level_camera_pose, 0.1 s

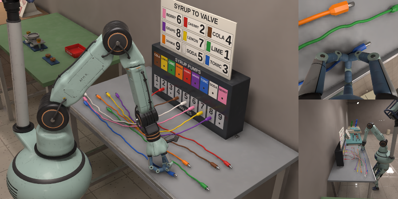R 59 1095 1221, 29 93 -24, -23 -18 -96, 0, tips 0 -7 132, 6 4 133, -6 3 134. Base. Camera 1101, 0 52 85, 100 0 0
R515774555529593476477482404000t500500500i500500500m500500500 B500500500

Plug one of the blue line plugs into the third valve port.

Rt500503499i495497497m506497497
